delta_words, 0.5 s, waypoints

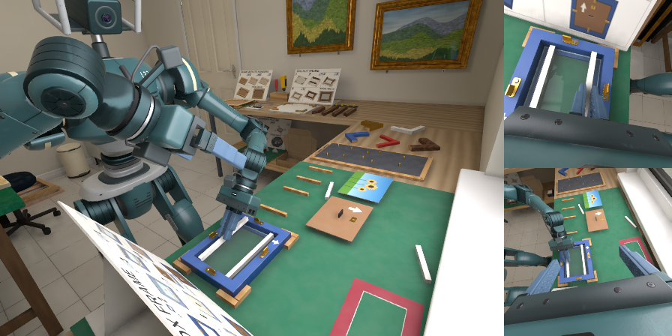R -81 154 390, 50 67 56, 79 -7 -61, 110. L -110 444 559, -42 76 -49, -77 -1 64, 10. Base. Camera 496, -4 42 91, 100 9 0

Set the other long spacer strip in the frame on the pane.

L down 13 away 1 tipnear 2 tipleft 1 close 10 B500500500
